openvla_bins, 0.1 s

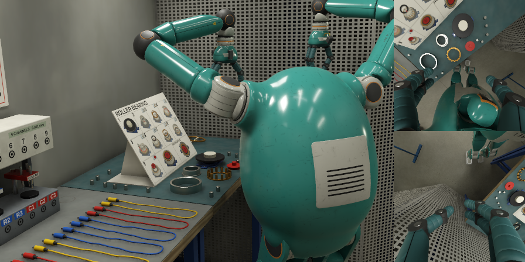R 470 -238 1819, 4 97 25, -95 11 -28, 19, tips 0 -19 145, 12 17 146, -12 17 146. L 103 -155 1684, 3 97 24, 90 -13 42, 99, tips 0 60 146, 12 -56 147, -12 -56 147. Base. Camera 577, -3 -97 -24

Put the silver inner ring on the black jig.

128 128 128 128 128 128 39 128 128 128 128 128 128 128 128 128 120 143 133 128 124 127 180 128 126 128 128 125 128 128 125 128 128 128 128
